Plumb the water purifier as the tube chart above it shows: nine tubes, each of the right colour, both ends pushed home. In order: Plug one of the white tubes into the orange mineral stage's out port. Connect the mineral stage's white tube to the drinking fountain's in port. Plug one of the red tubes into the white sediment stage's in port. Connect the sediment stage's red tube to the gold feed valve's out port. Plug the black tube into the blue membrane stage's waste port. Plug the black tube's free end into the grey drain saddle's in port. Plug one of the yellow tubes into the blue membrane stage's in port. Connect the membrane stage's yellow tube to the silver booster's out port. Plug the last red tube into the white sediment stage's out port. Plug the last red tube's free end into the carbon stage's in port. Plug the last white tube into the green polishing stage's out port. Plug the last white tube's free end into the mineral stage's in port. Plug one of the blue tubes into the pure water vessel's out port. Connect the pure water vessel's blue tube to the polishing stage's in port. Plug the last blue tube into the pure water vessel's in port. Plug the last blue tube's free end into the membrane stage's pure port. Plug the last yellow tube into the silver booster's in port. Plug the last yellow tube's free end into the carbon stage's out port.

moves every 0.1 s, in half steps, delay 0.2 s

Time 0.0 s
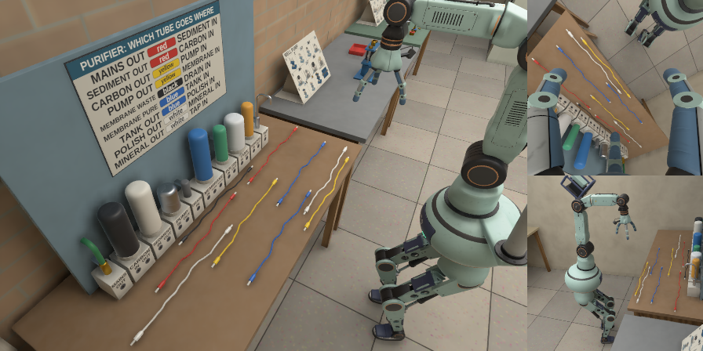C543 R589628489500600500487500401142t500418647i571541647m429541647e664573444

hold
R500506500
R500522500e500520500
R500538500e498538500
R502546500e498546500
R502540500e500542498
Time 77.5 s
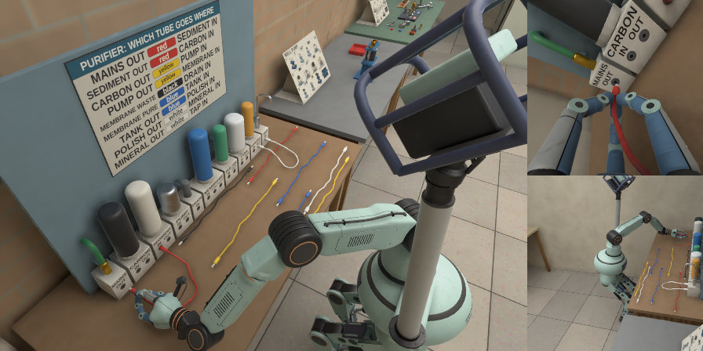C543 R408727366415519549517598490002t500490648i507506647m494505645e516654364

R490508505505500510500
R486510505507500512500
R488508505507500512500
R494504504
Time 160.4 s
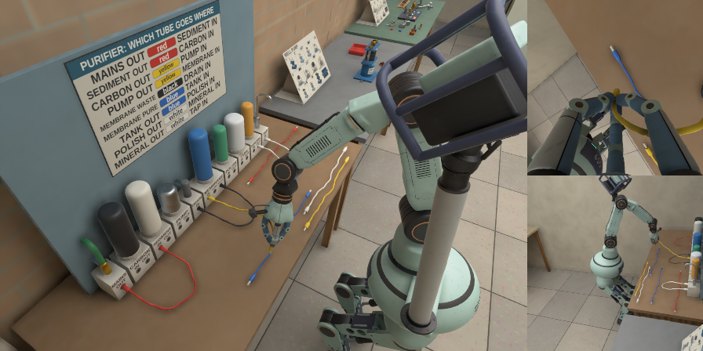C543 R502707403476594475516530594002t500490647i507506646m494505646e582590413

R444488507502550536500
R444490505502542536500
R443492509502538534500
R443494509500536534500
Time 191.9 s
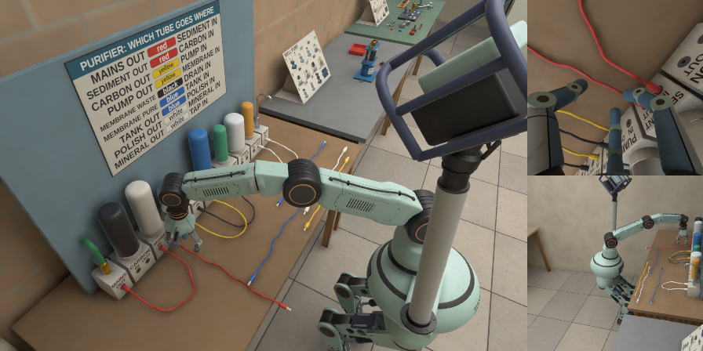C543 R432722411494600503414493550047t500448647i518511647m482511647e523650407

R498548500
R498542500
R500528500
R500512500
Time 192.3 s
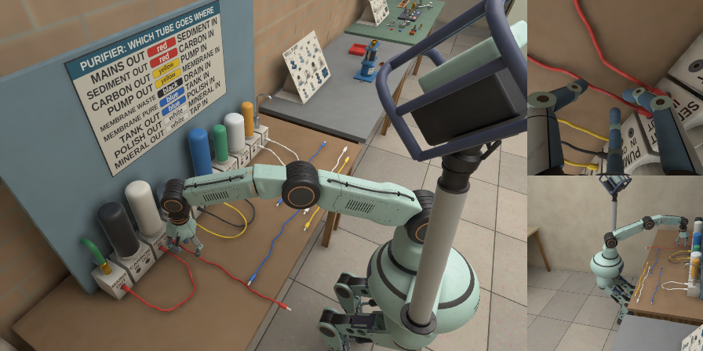C543 R432731411494600503414493550047t500448647i518511647m482511647e522654407

hold
hold
hold
Ri491494500m508495501
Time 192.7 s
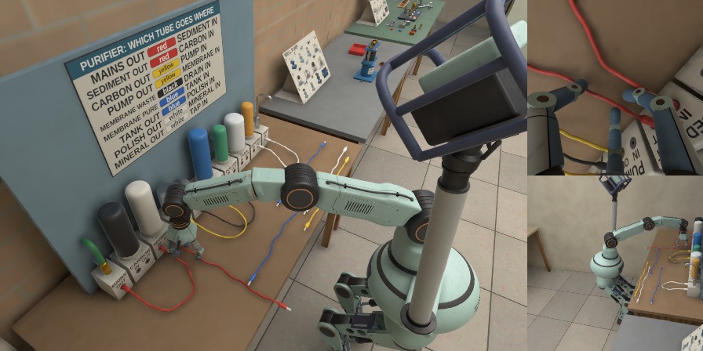C543 R432733411494600503414493550047t500448647i518511647m482511647e521654407

hold
Ri490494499m509495499
Ri493496498m508495498
Rm506497498
hold
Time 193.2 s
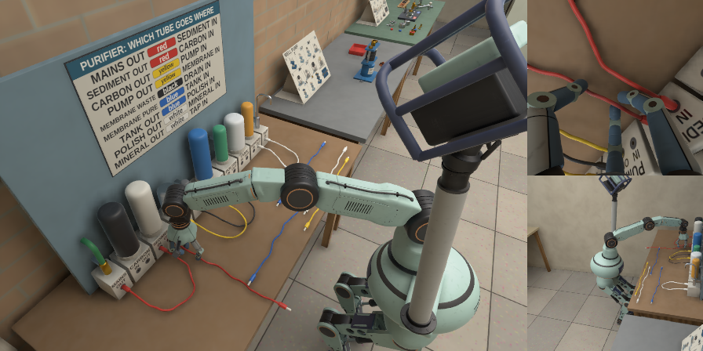C543 R432733411494600503414493550033t500448647i509505647m490506647e521654407

hold
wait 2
R506494492498502498500
R515486483496506494500
R528474470494512492500
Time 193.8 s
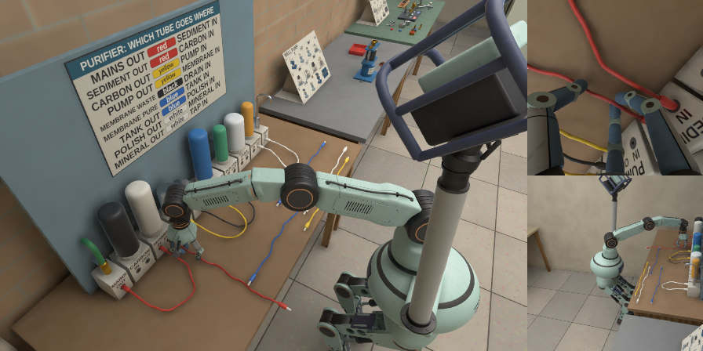C543 R432733411494600503414493550032t500448647i508504647m492505647e521654407

R538464458495514490500
R549460449493514488500
R559466441491512485500
R572474436491508485500
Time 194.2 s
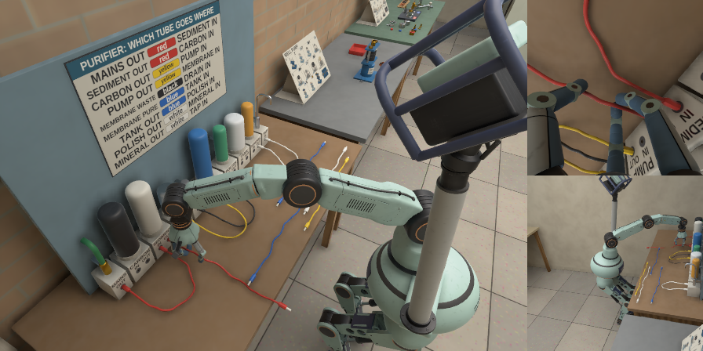C543 R437728405499600500418499557032t500448647i507505646m492507647e523648405

R584484431491504485500
R590488429493502488500
R590490427493500490500
R592492427491500489500
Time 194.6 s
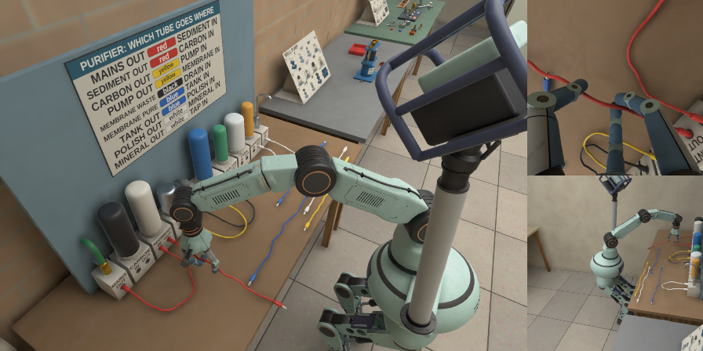C543 R453723391509599494422511562030t500448647i507504646m493506647e530633402

R590496431491500487500
R584502435487500483500
R578510438481500477500
R569516446476500471500
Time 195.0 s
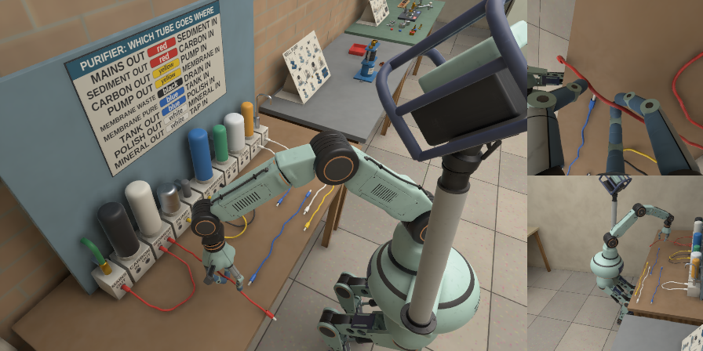C543 R475721373517598487423522561030t500448647i507504646m493505647e540619397

R561518451474500464500
R548520461468502456500
R534518472465502452500
R525516481461502450500
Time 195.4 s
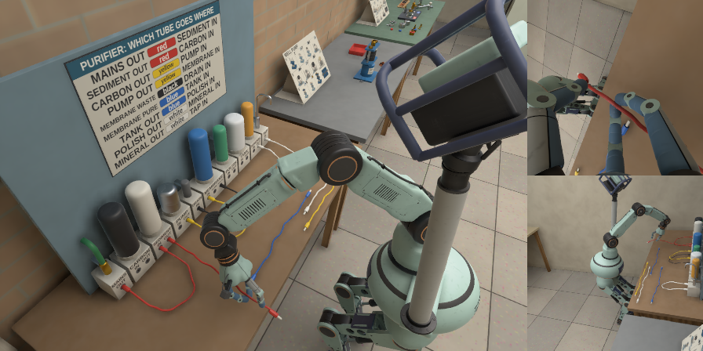C543 R490724361539587471432549555030t500448647i507504646m493504646e536624397

R521516485459500450500
R515514489464500460500
R508510492475500475500
R506504496487500487500
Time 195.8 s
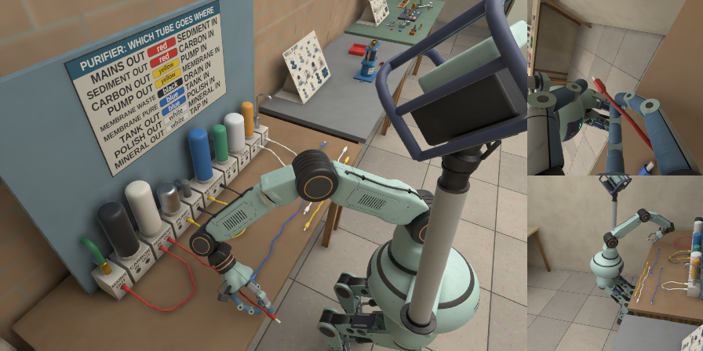C543 R496727357563561451453579539029t500448647i507504646m493504646e527638398

hold
hold
hold
hold
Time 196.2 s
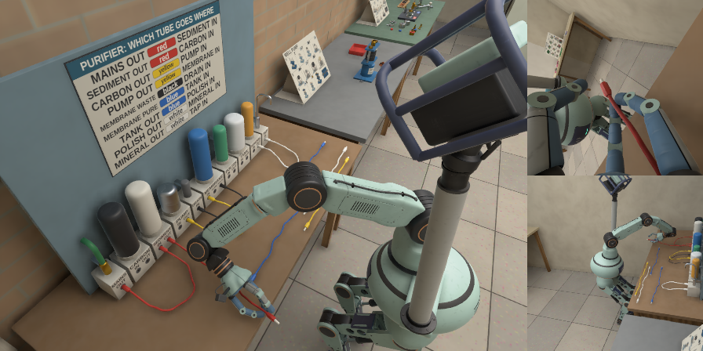C543 R497727356569547445463588529029t500448647i507504646m493504646e524646399

hold
Rt500511500i497498498m503498498
Rt500518502
Rt500513504
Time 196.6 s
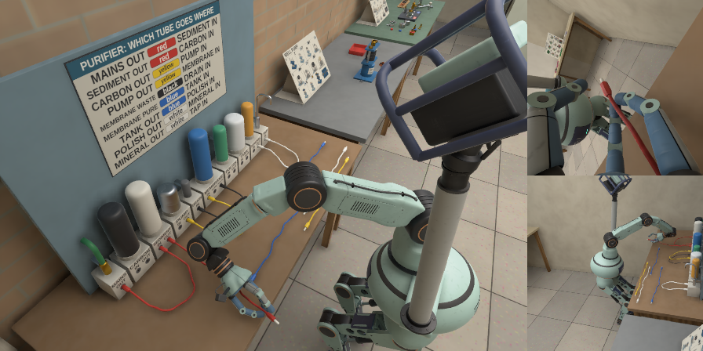C543 R497727356569547445463588529029t500448647i507504646m493504646e524646399

Rt500513503
Rt500516500
Rt500520498
Rt500520496
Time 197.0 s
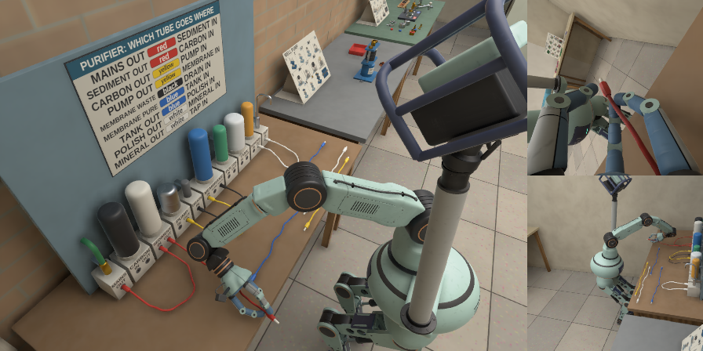C543 R497727356569547445463588529015t500467650i507503645m494503645e524646399

Rt500520495
Rt500520493
Rt500521491
Rt500512495
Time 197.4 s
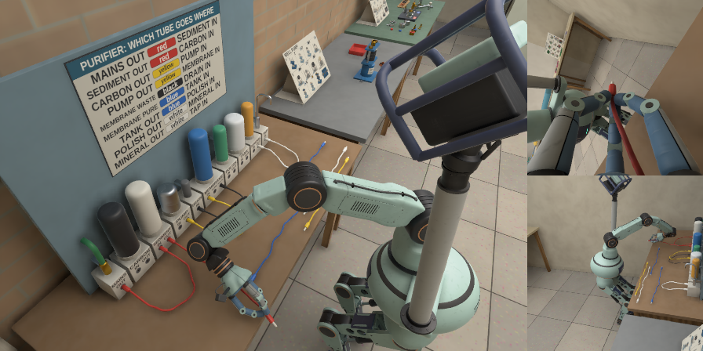C543 R497727356569547445463588529002t500487648i506504645m494504645e524646399

Rt500508496
Rt500506496
hold
R496494500504506502500
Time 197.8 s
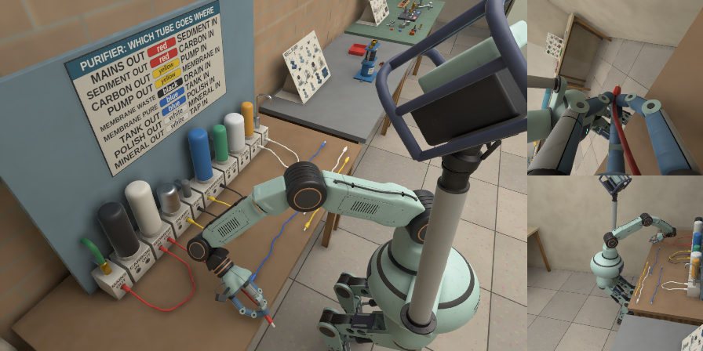C543 R497727356569547445463588529002t500489648i506506646m494506646e524646399

R488486497512516507500
R476476497519532511500
R466464496527546516500
R460456494531558520500
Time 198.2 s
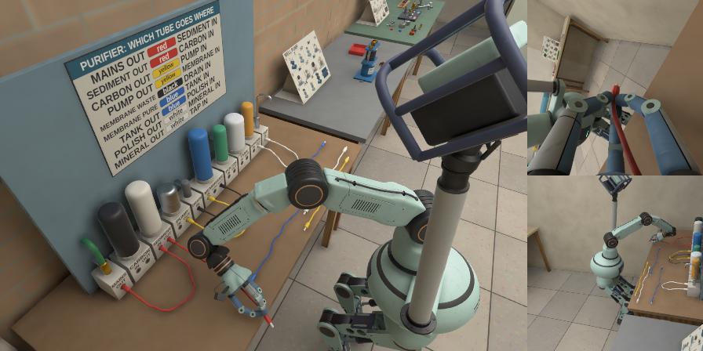C543 R496726355565551443463586535002t500488648i506505645m494505646e525643400

R458454492529562520500
R456452492527566518500
R454452491523570517500
R454456493519572517500
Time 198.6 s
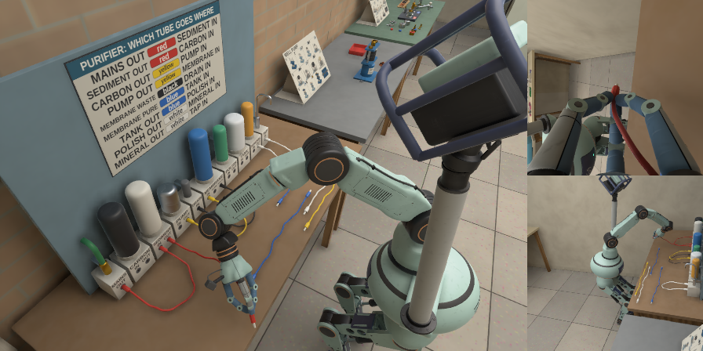C543 R485717353528572436477569568002t500488648i506505645m494505646e540618403

R452462493515574517500
R448470497511572517500
R446476501507570516500
R442482503503566520500
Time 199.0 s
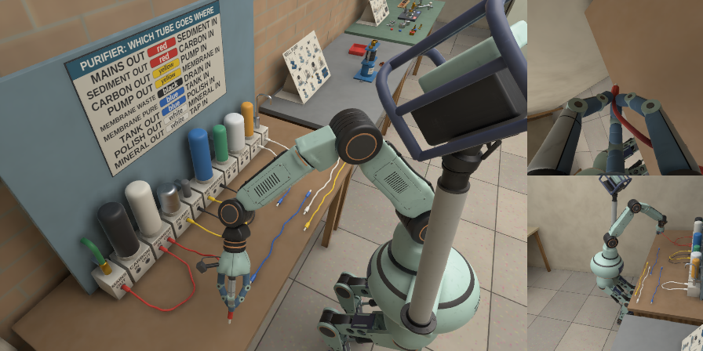C543 R475709352490581442506559580002t500488648i506505646m494505646e551607403

R440486503503562524500
R440490503503554526500
R438490503502552528500
R438494504502550528500
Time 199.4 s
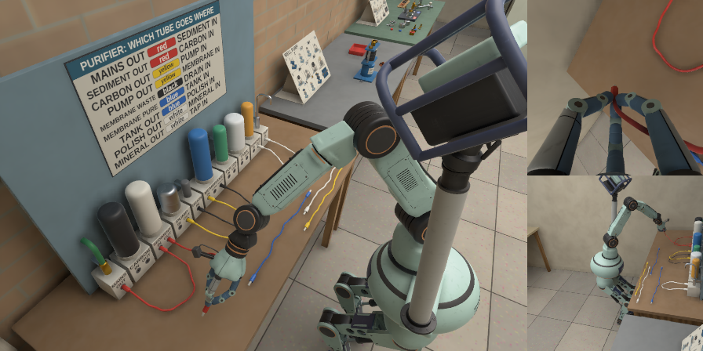C543 R462705353453578458536560571003t500488648i507505646m494505646e557602400

R438496506500548528500
R441502511497548526500
R449514519493550524500
R452528527489556525500
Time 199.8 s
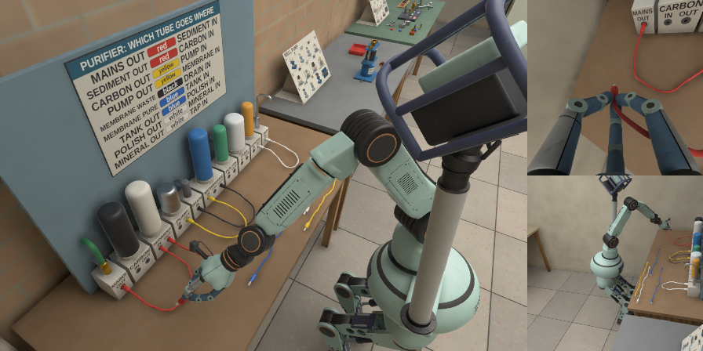C543 R448703356427566482548568556003t500488648i507505646m494505646e554605394

R454536531484558527500
R458538534482558531500
R458540536482558535500
R456542536482556541500
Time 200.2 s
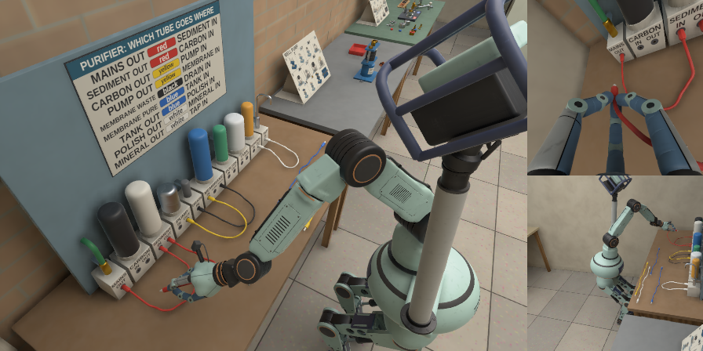C543 R436708364414549512551583524003t500488648i507505646m494505646e543617385

R454546535484552543500
R454550531488540537500
R452554529492528528500
R454552527495514516500
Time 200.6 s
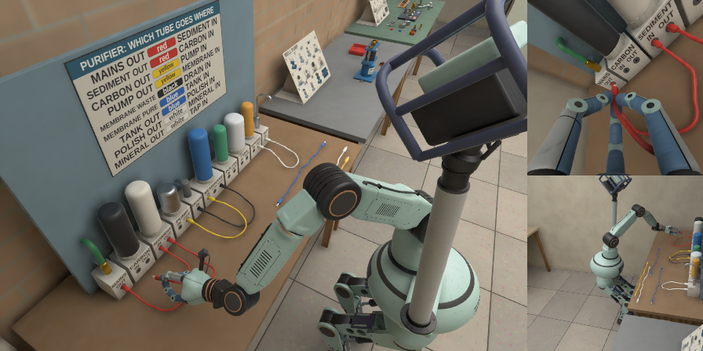C543 R426715373413527542528596496003t500488648i507505646m494505646e531638376

R458552526498504508500
R471538516
R481526511
R490512503
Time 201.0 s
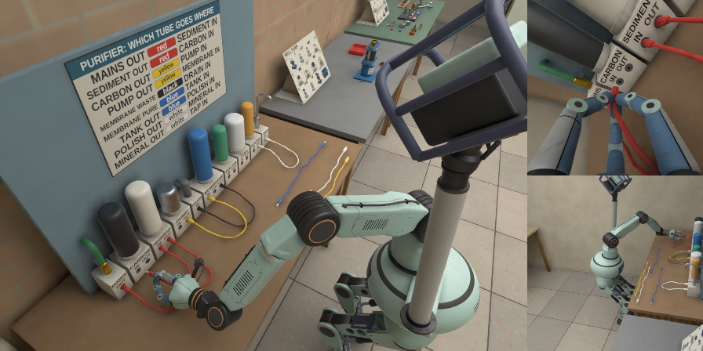C543 R418724378416520550517598490002t500488648i507505646m494505646e526650375

hold
hold
hold
hold
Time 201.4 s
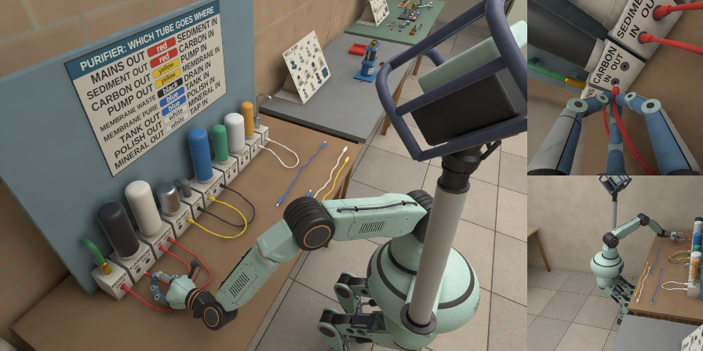C543 R415728380415519549517598491002t500488648i507505646m494505646e525654376

hold
R496504502504500506500
R492508506505500510500
R490510507507500512500
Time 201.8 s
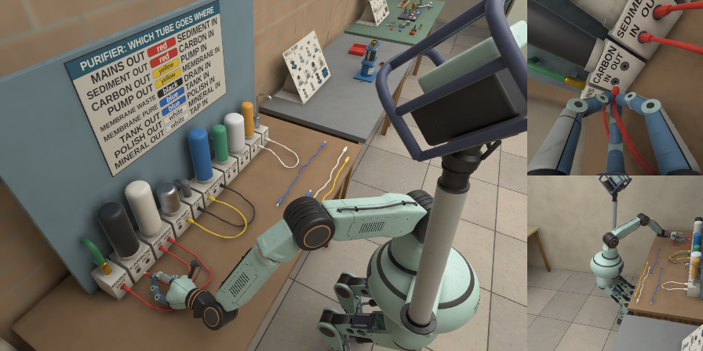C543 R415728380415519549517598491002t500488648i507505646m494505646e525654376

R490508507507500510500
R494504504504500508500
hold
hold
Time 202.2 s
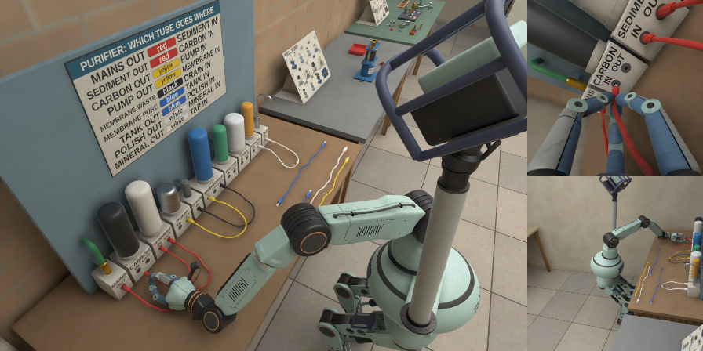C543 R413729381414510550509599495002t500488648i507505646m494505646e523661376

R500500502
R496500502
R492502504
R488504503
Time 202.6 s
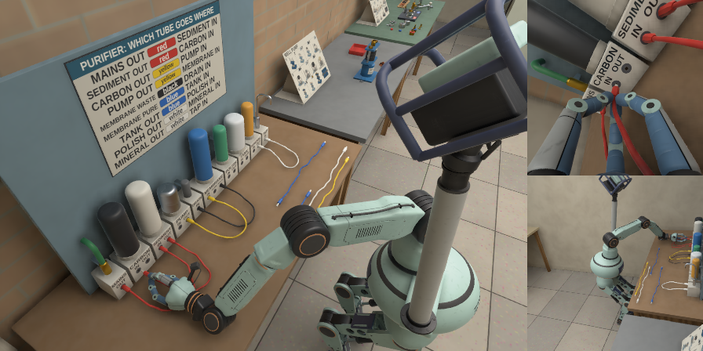C543 R413729381414509550508600495002t500488648i507505646m494505646e523662376

R488504505500500498500
R490506505498500496500
R490508507496500496500
R487506509498500496500
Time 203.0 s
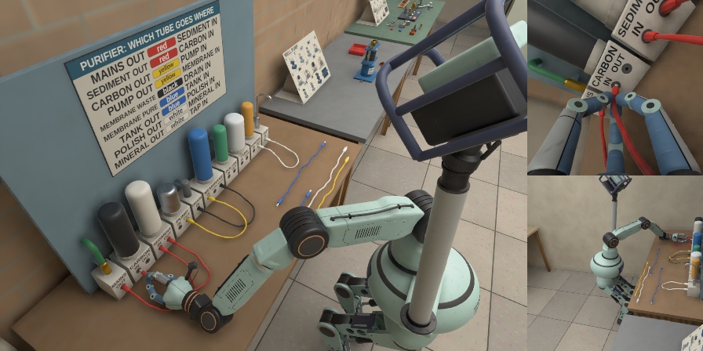C543 R411730382414510550508600495002t500488648i507505646m494505646e523664377

R483502511t500511494
R479502515t500517491
R477502517t500522487
R477502517t500525484i495493498m503496498
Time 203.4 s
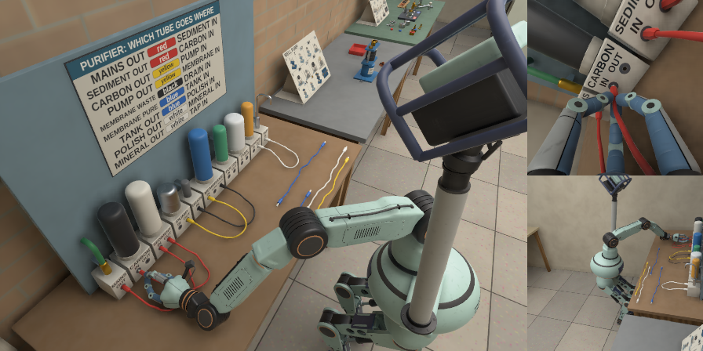C543 R409731383414512550511599494002t500489648i507506646m494505646e522665377

R477500517t500526482i493488496m504491497
R481502513t500526481i494485496m505487495
Rt500526481i496483496m507483493
R489502509i497482497m507481492
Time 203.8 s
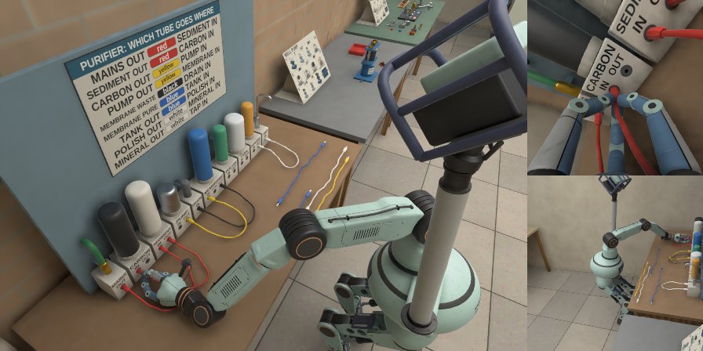C543 R406731385414512550511599494003t500492646i507508645m494507646e522668378

R496500506i498482498m507481492
R504500500t500507498i496493499m503495498
R508500498t500512495i493491497m504492496
R506500498t500517491m504494496
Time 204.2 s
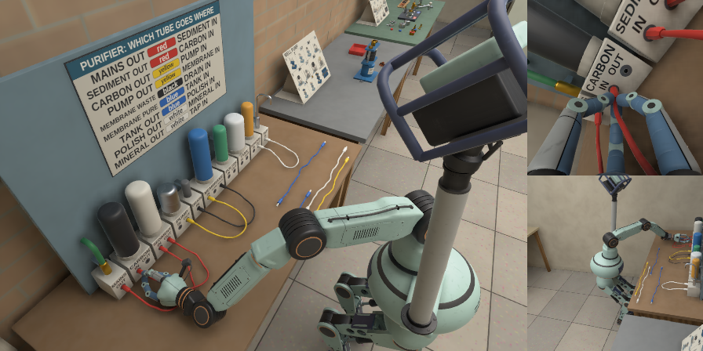C543 R407731385414512550511599494002t500490647i507506645m494505646e522667378

Rt500522487i496495497m503496497
Rt500519489i497496498m503497498
Rt500511494
Rt500495498i510503500m491503500
R502500500t500489499i509502500
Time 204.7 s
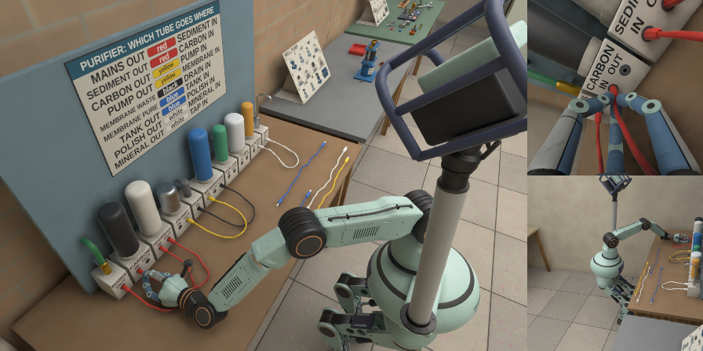C543 R408731384414512550511599494003t500490648i507507646m493506646e522666378

Ri510503500m490505500
Ri512506502m494504501
Ri512507502
Ri513507502
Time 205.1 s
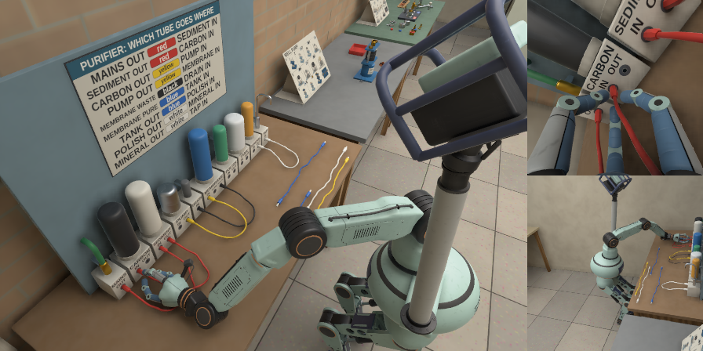C543 R408731384414512550511599494024t500480647i518510646m483510646e522666378

Ri512507501m499500500
Ri512507500
Ri512507499
Ri512507499
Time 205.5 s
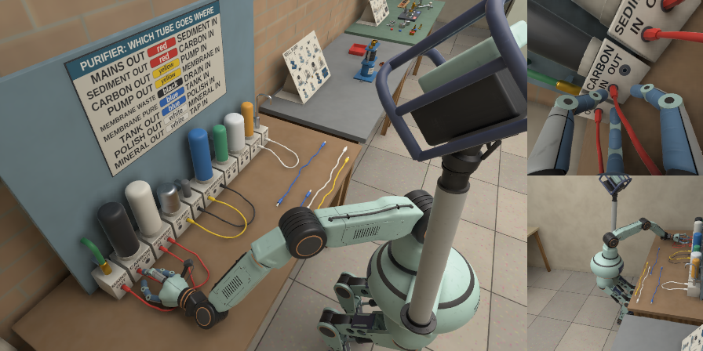C543 R408731384414512550511599494037t500479647i533519648m482510646e522666378

Ri509505499
hold
hold
R504490498
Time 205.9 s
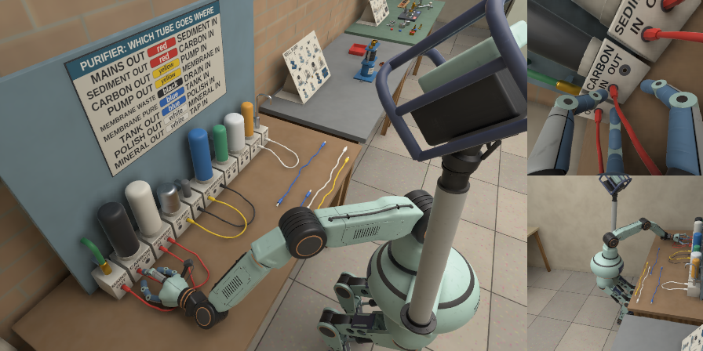C543 R408731384414512550511599494045t500479647i544525647m482510646e522666378

R512476495500498498500
R523456487504494492500
R533442482513490485500
R541432476526478471500
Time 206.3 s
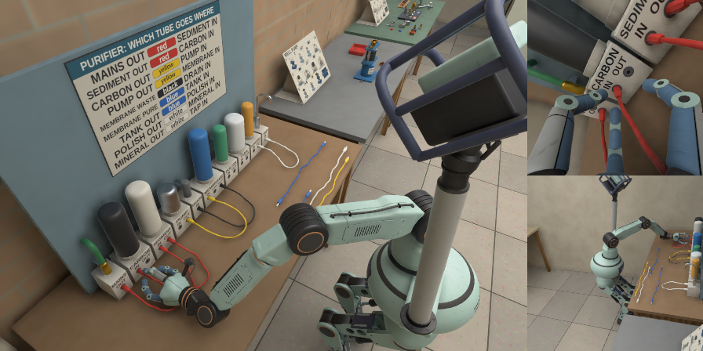C543 R411726383414514548513599496047t500479647i545526647m482510646e524658378

R549430477538466460500
R559434485547460457500
R564446498551458457500
R569468520553458455500
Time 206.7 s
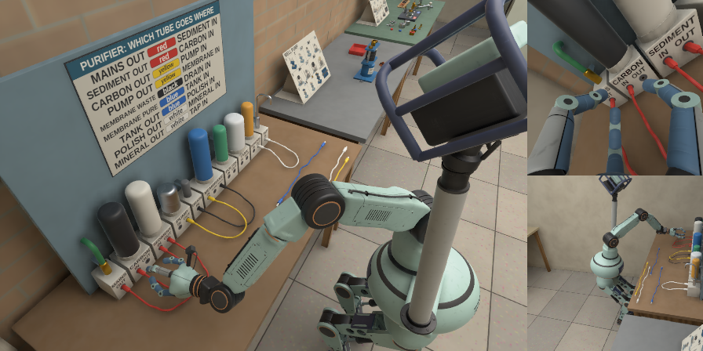C543 R419714378410524536533592521047t500479647i545526647m482510646e529639381

R576486542553458455500
R579496557553458457500
R581502563552458459500
R580504565554456461500
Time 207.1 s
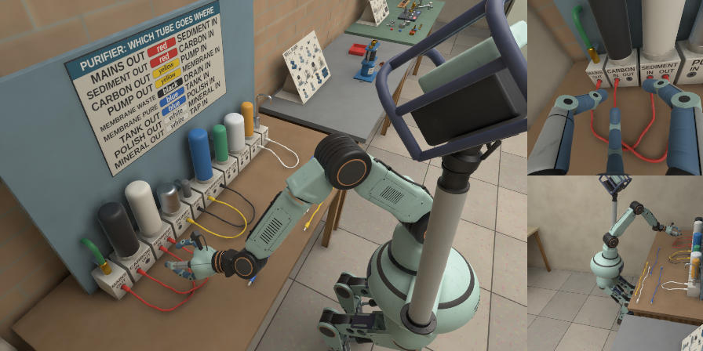C543 R435708383412542520544562565047t500479647i545526647m482510646e542617391

R580504567554454463500
R582504567554452465500
R580506567552450465500
R580506565550448467500
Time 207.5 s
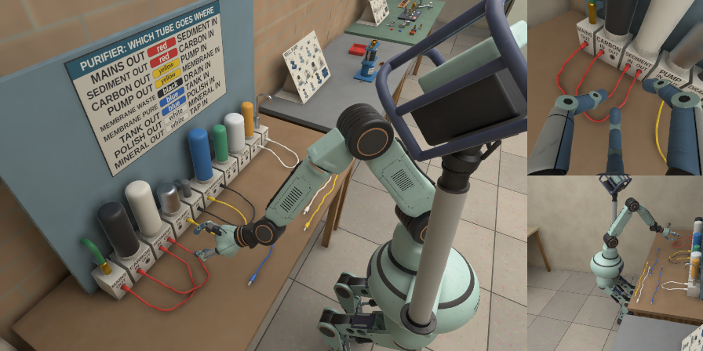C543 R453709397420559513529519594047t500479647i545526647m482510646e554605402

R580506565544450468500
R580506565538454470500
R580506565532458472500
R580506567524466471500
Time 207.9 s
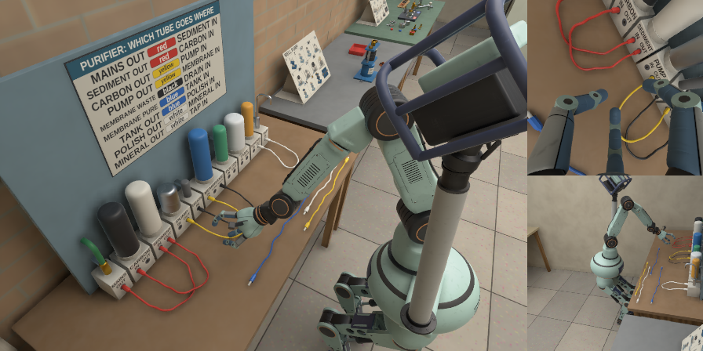C543 R471711410432573507492482598047t500479647i545526647m482510646e566597410

R580508567518472473500
R582510569516474473500
R582510569516472473500
R580510569516468473500
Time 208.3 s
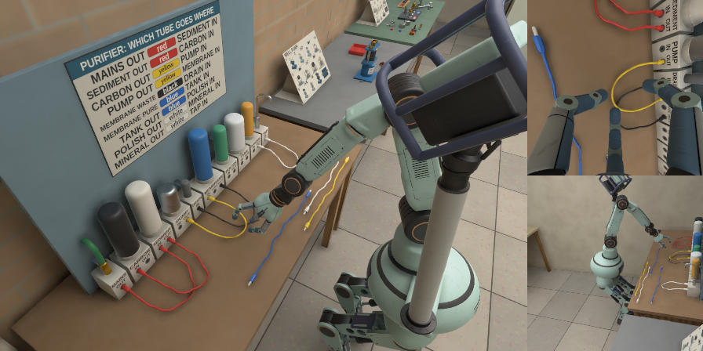C543 R489711423446584505463471588047t500479647i545526647m482510646e577592413

R582510571518464473500
R580510567518456471500
R578508567518448471500
R578508569516442471500
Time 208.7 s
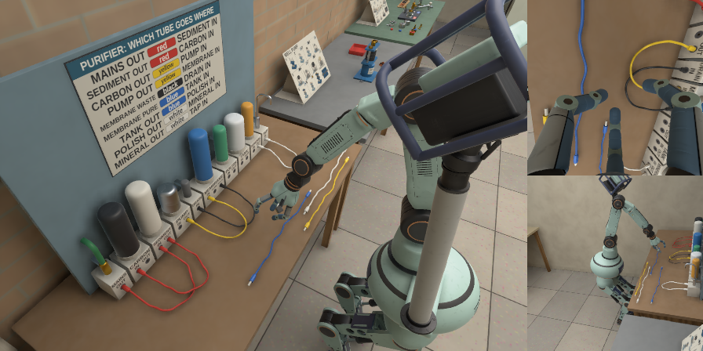C543 R509713439464593503433471568047t500479647i545526647m482510646e585590416

R580508567514440469500
R580508567510440469500
R576508564506444470500
R573520560501452474500
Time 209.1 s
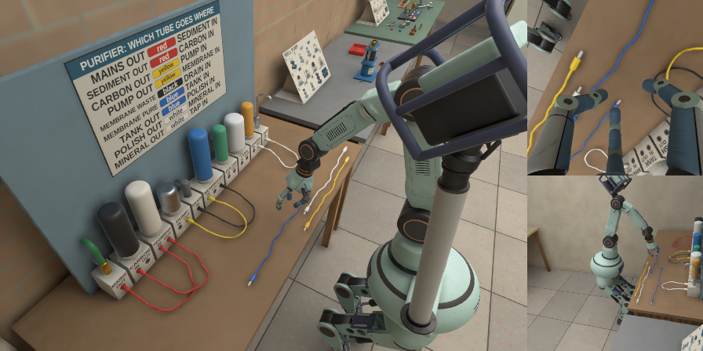C543 R527715453483599500406484530047t500479647i545526647m482510646e586590418

R561532554499464480500
R550550543499478488500
R538560532500490494500
R525550521
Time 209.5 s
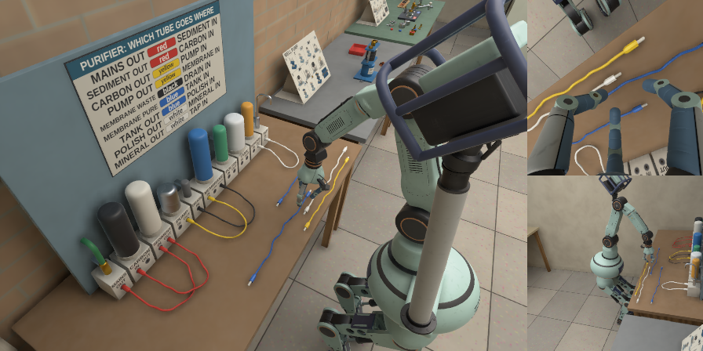C543 R540720463496600497400497504047t500479647i545526647m482510646e584592423

R515532513
R508516506
hold
hold
